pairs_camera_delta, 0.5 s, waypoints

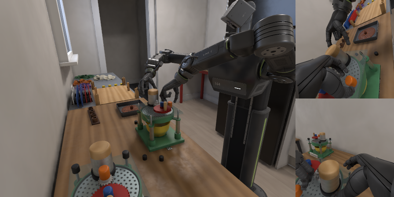R 10 -33 871, 31 91 -27, -85 14 -51, 72, tips 13 -3 105, 20 81 106, 5 82 105, -8 34 55, -18 33 50. L 110 9 812, 5 94 34, 95 7 -31, 34, tips 13 -16 104, 20 -63 105, 5 -63 105, -8 -34 56, -18 -33 50. Base. Camera 480, -5 -94 -34

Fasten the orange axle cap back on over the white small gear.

R: position x=+0 y=+0 z=+0 grip=+1 thumb thumb_x=+0 thumb_y=+0 thumb_z=+0 index index_x=+0 index_y=+0 index_z=+0 middle middle_x=+0 middle_y=+0 middle_z=+0 ring ring_x=+0 ring_y=+0 ring_z=+0 little little_x=+0 little_y=+0 little_z=+0 | L: position x=+1 y=+16 z=+6 rotation rx=+0.1 ry=+0.0 rz=+0.1 grip=-28 thumb thumb_x=+0 thumb_y=-8 thumb_z=+0 index index_x=+0 index_y=+10 index_z=+0 middle middle_x=+0 middle_y=+10 middle_z=+0 ring ring_x=+0 ring_y=+0 ring_z=-1 little little_x=+1 little_y=+0 little_z=+0 | base forward=+0 left=+0 turn_left=+0.0
